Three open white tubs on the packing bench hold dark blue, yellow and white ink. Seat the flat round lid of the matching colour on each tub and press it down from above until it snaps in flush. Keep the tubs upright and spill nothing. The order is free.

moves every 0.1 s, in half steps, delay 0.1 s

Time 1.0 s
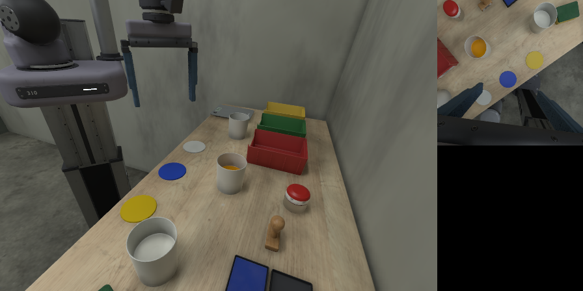C532 R471545372501600500409501458128e409431386

hold
R504510501500494500500
R508524503498486499494
R514540503496478499500
R518554504496470499490
R519560505496464499500
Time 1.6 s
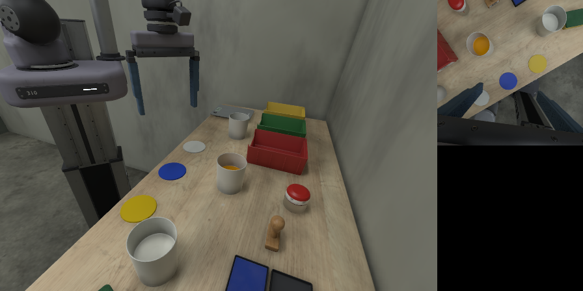C532 R473551372501600498415500447128e412432385

R519562505497464497487
R517562506497464497500
R514562507497464497496
R510564508498464495500
R503566510500464496500
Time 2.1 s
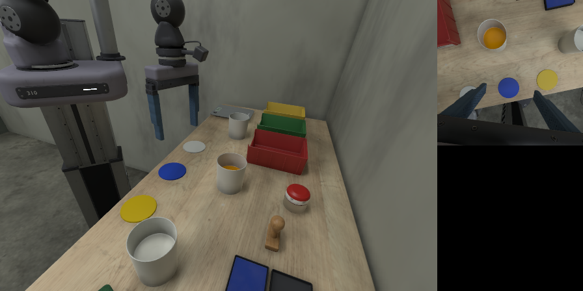C532 R478568374504600496438499422112e425438384

R494566511500464496500
R486566514498464495500
R479568516498464495500
R475568516500466496500
R474560512500470496500
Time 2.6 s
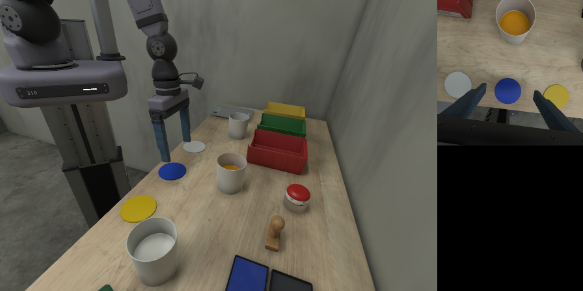C532 R475585377509600497465500406112e437445384

R479548509500474496500
R484536509501480498500
R488528508501486498500
R494516504501492498500
R497506501500496500500
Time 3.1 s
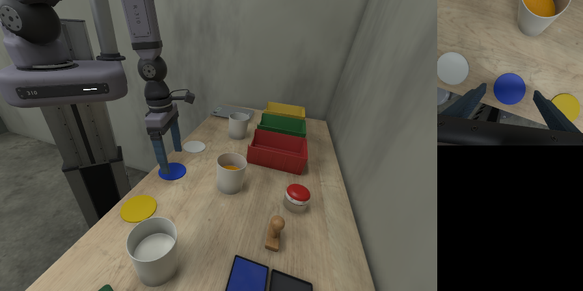C532 R470598380512599499487500401112e445452383

hold
hold
R498520499500500500492
R498540499
R498540499
R498528499
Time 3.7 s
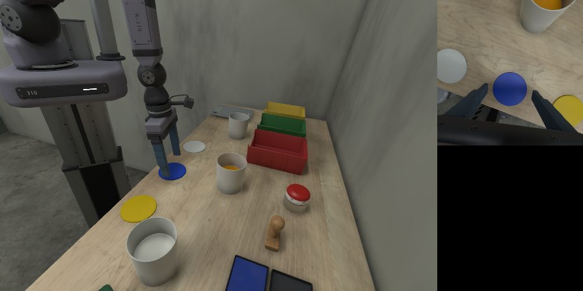C532 R470602380512599499488501401104e448457382

R497520501
R498514499
R500506500
hold
hold
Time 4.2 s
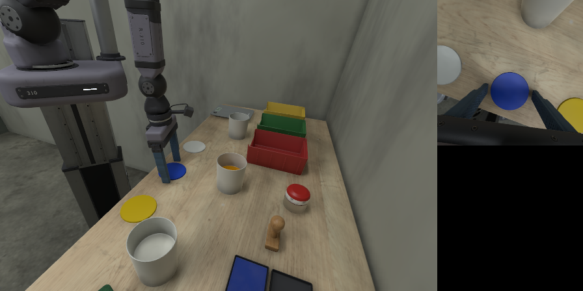C532 R469607380512599499488500401104e452461382

R500500500500500500472
hold
hold
hold
R502496501
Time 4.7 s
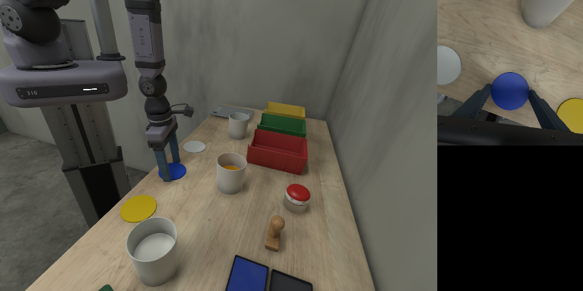C532 R469607380512599499488500401090e452461382

R511476504
R523452508500498500500
R532428512500494500500
R542414518500492500500
R550412527500490500500
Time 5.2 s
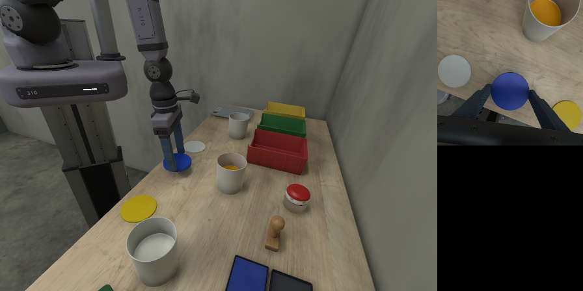C532 R475595382512599499491500400090e446453384

R557416536500488500500
R561426548500484500500
R566438558502482501500
R568456570502480501500
R570470577500480500500
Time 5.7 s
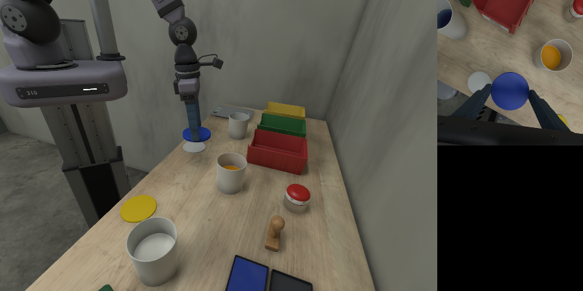C532 R491575394512599500504500400090e436444391

R568484582500480500500
R566494586502480501500
R566498588503480499500
R566500588501482498500
R563500589501484498500
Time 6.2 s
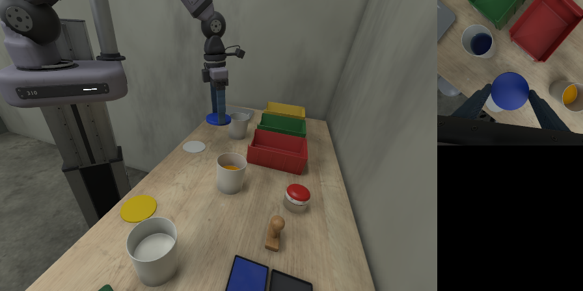C532 R507572415511599502521500402090e443451401

R565502590501486498500
R566502588503486499500
R564500586503486499500
R556500574501490498500
R546500560501492498500
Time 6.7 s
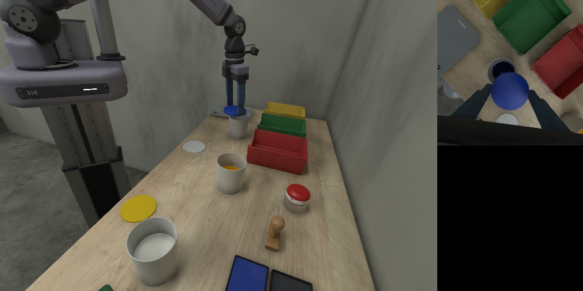C532 R525572441511599504535500406090e452467412

R533498544501494498500
R523498530
R513500517501498498500
hold
hold
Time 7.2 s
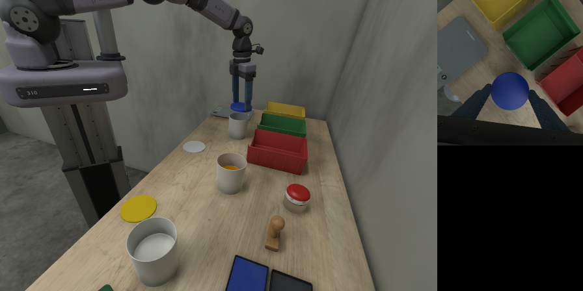C532 R531572449511599504539500408090e456480417

hold
hold
R498516495
R494532493
R494538493
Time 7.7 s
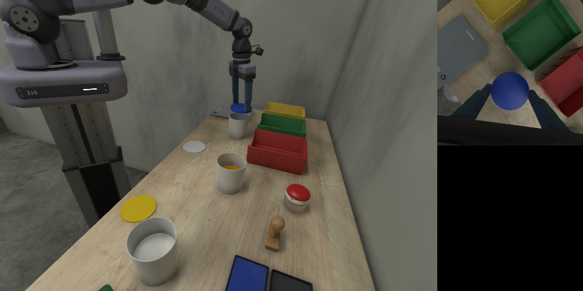C532 R531574449511599504539500408090e456480417

R497534497
R499526497
R498520499
R500514500
R500510500
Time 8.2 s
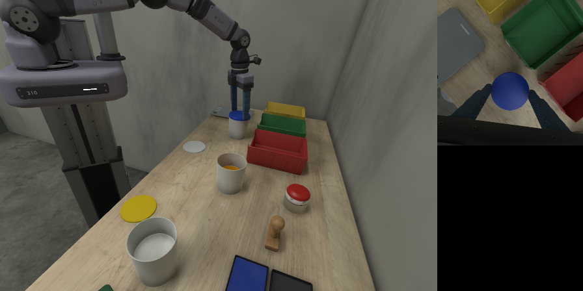C532 R530582448511599504539500408090e457482417

hold
hold
hold
R500500500500500500514
hold
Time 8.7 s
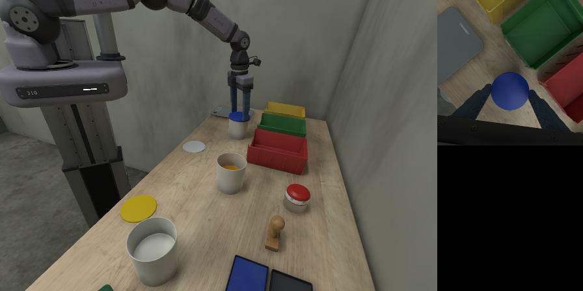C532 R530583448511599505539500408090e457483417

hold
hold
R500498500
R500492500
R502484501
R507486505
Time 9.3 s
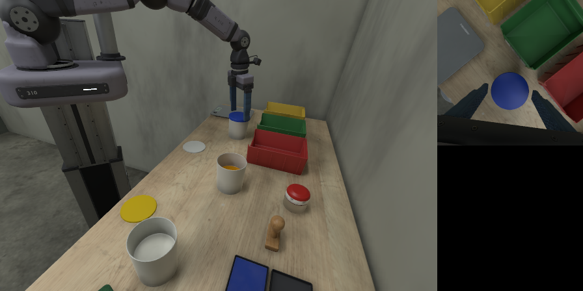C532 R530582448511599505539500408104e457483417

R514494507
R511500506
hold
hold
R500500500500500500460
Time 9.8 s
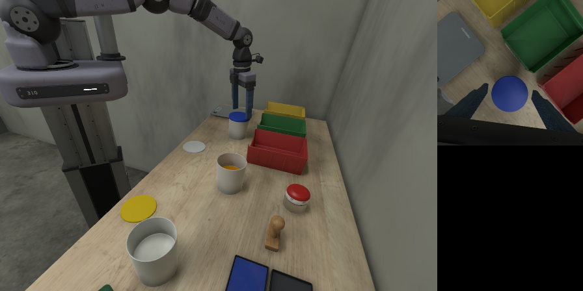C532 R532580449511599505539500408104e458485418

R502500501500500500460
R500502500500500500460
R500500500500500500460
R500500500500500500460
R500500500500500500476
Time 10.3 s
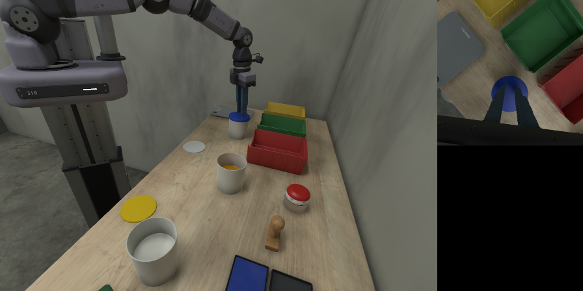C532 R532580449511599505539500408009e458485418

hold
hold
R500504500
R500524500
R500542500
R500532500
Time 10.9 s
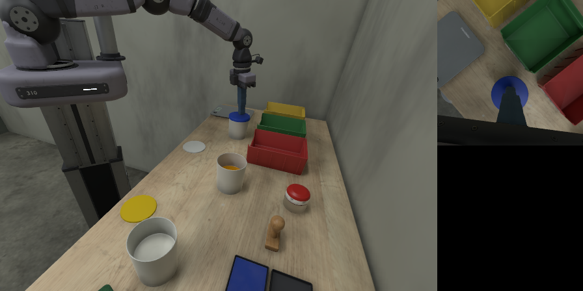C532 R532582449511599505539500408000e458486418

R498530499
hold
hold
R498504499
R495478496
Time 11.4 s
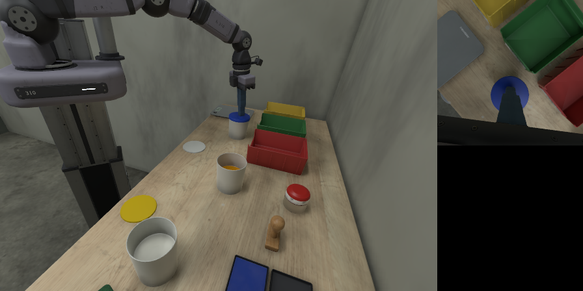C532 R532583449512599505539500408000e458487418

R472456483499502502500
R442446466499502504540
R418458451498502506540
R409476445497504508540
R407496445497504508540
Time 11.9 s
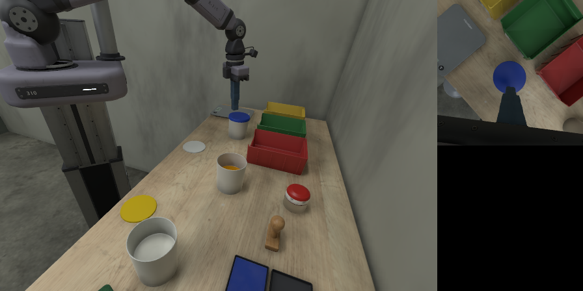C532 R522574443509599504538500407000e452469414

R405514446497504508540
R409536447497504508540
R417554452497504508540
R426570458497504508540
R435576461498504506532
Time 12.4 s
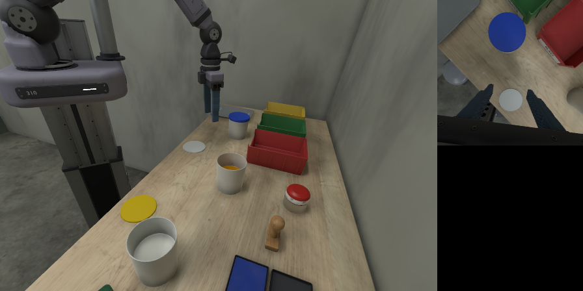C532 R498579429504600502534500406080e444455409

R446570467498504506500
R460556477
R472542483499502502500
R481530489
R491516495
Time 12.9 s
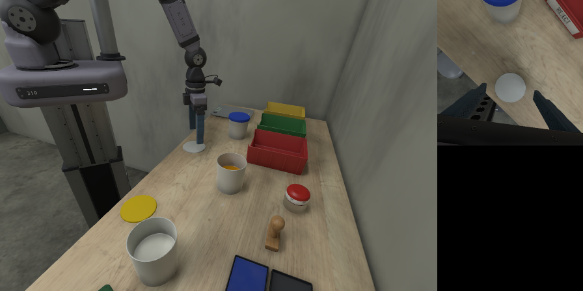C532 R486595421501600500532500405112e448459408

R496506499
hold
hold
R500520500499500502492
R500538500
R500540500500500500500
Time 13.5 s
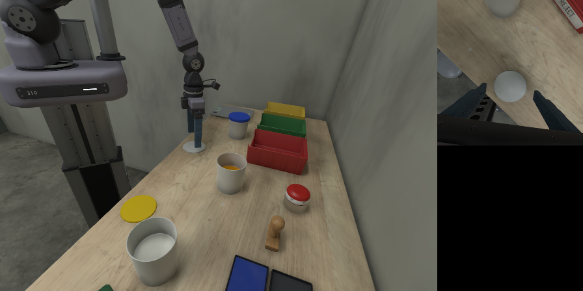C532 R484600420500600500531500405104e450462409

R500528500
R498520499
R498512499
R500506500
hold
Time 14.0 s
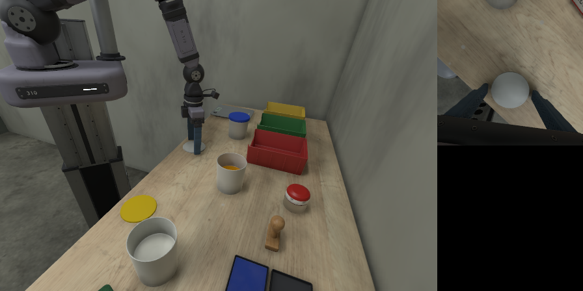C532 R484607420500600500531500405104e453467410

hold
R500500500500500500472
hold
hold
hold
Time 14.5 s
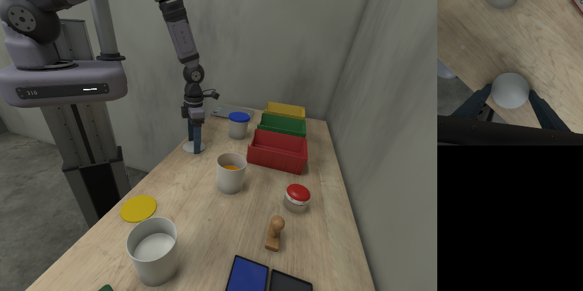C532 R484607420500600500531500405090e453467410

R501496498
R500478487500504500500
R498454476500508500500
R497428463500510500500
R496412452500512500500
R496410441499518502500
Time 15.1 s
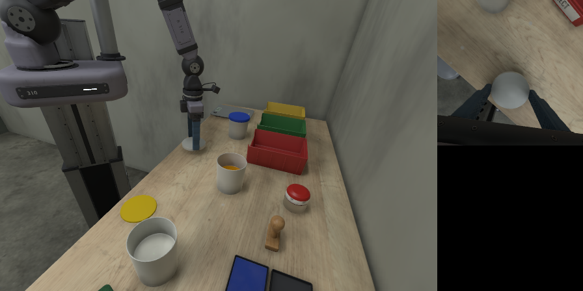C532 R484598416500600500527500404090e449460406

R495418432499522502500
R495430421499524502500
R494440412497526501500
R495454404497530501500
R494468400497532501500
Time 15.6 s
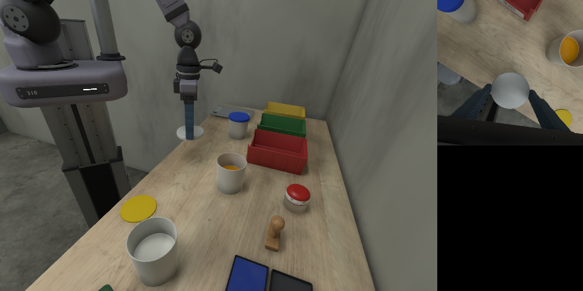C532 R482577396500600501507501400090e437445393

R494482395500534500500
R493492391500534500500
R493498391498534499500
R495500392497532501500
R495500392497532501500
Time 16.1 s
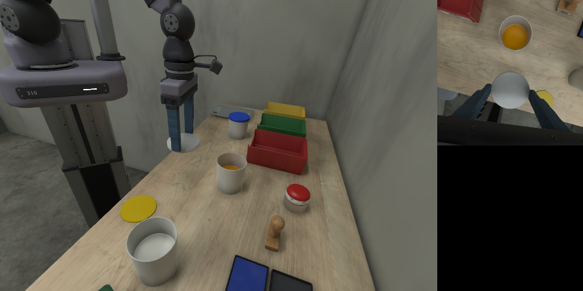C532 R481572368500600501476501403090e433443379

R495500392497530501500
R493502393498530499500
R493502393498528499500
R495500392498526499500
R495500392497526501500
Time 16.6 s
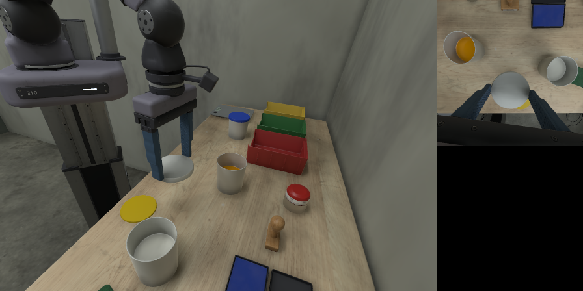C532 R479572339500600501450501414090e433447365

R495500392499524502500
R494500395500522500500
R495500409498518499500
R497502428498514499500
R498500448498510499500
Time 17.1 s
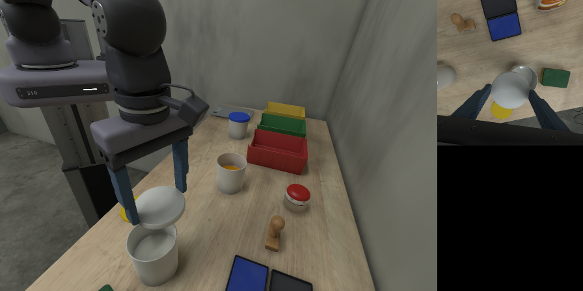C532 R478572311500600501432501426090e433455351

R499500463498508499500
R499500480
hold
R500500500
hold
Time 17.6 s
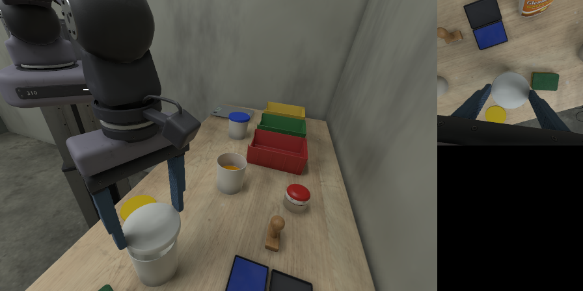C532 R477572302500600500428500430090e433459347

R499502502
R496516505
R492530510
R490536509
R493534506
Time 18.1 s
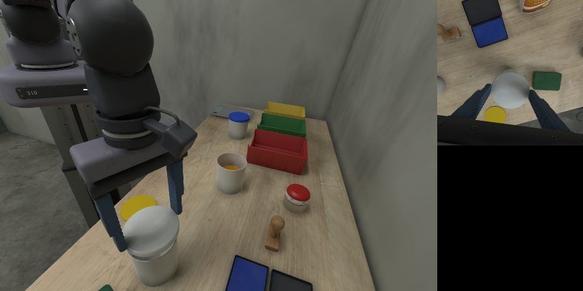C532 R476577303500600500428500430090e433459347

R497528501
R499522502
R500514500
R500508500
R500504500
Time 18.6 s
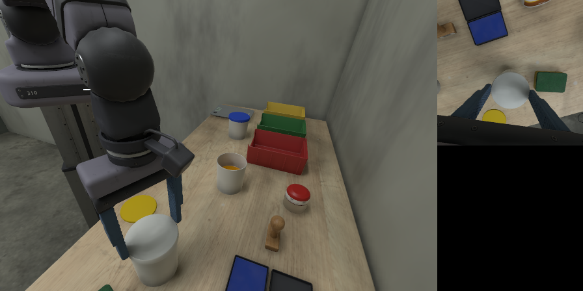C532 R475583304500600500428500430090e435462345

R500502500
hold
hold
R500500500500500500514
hold
hold
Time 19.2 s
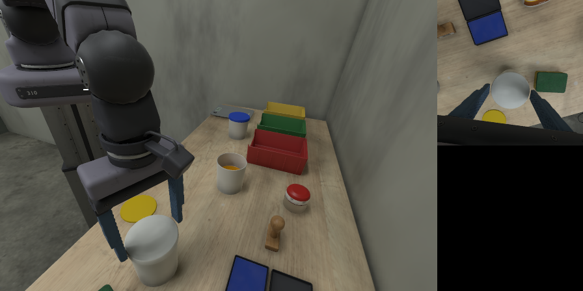C532 R475583304500600500428500430104e435462345

hold
R500494500
R500486500
R498484499
R499490497
hold
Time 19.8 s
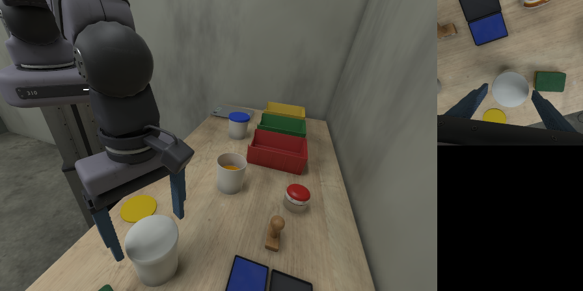C532 R475581304500600500428500430104e434461346

R501500498
hold
R500500500500500500460
R500500500500500500460
R500500500500500500460
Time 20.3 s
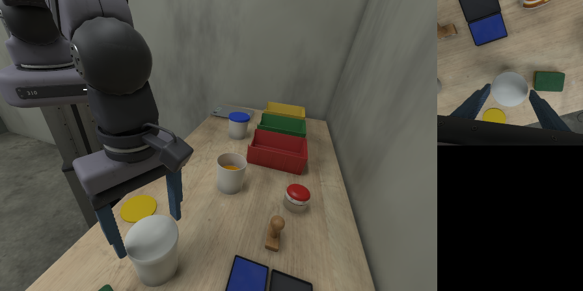C532 R475581303500600500428500430077e434461346

R500500500500500500460
R500500500500500500460
R500500500500500500476
hold
hold
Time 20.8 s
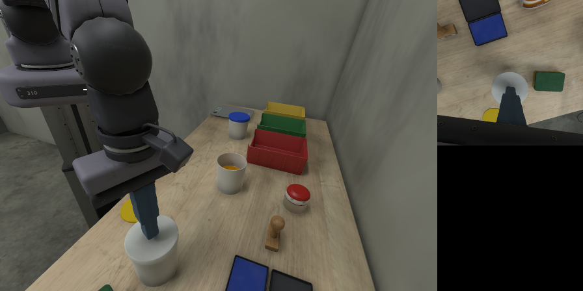C532 R475581303500600500428500430000e434461346

R500510500
R500532500
R500536500
R500524500
hold
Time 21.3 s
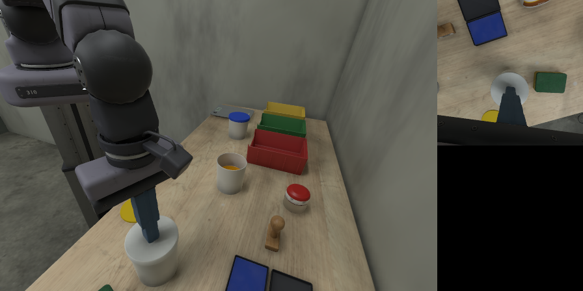C532 R475583303501600499428500430000e435463345

hold
R500500500
R498476506
R486456527500498500500
R468446557500496500540
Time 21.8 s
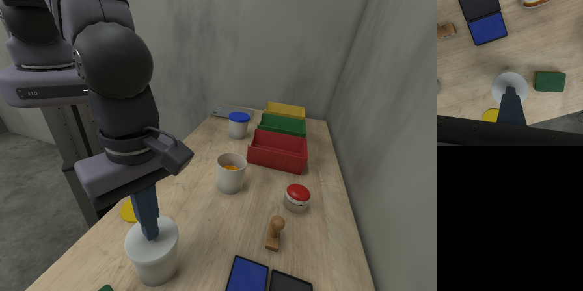C532 R475580304500600500428500430000e434461346

R456460580500494500540
R451484586500492500540
R452522583501492503540
R458552574501492503540
R462572567502492501538
